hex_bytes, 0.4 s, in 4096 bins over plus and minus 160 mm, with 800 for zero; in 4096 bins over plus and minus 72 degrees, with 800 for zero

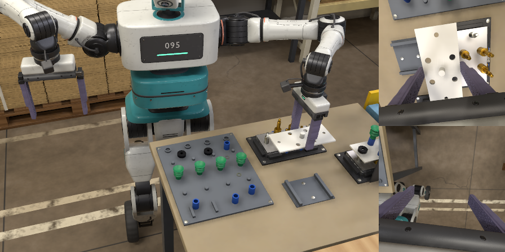R -353 736 950, 0 100 0, -99 0 -17, 128. L 360 873 1011, 0 100 -2, -29 2 96, 83. Base. Camera 991, 1 64 77, 100 -1 0

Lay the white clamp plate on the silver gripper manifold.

800800800800800800000768BE97BF8008008006D9800800800
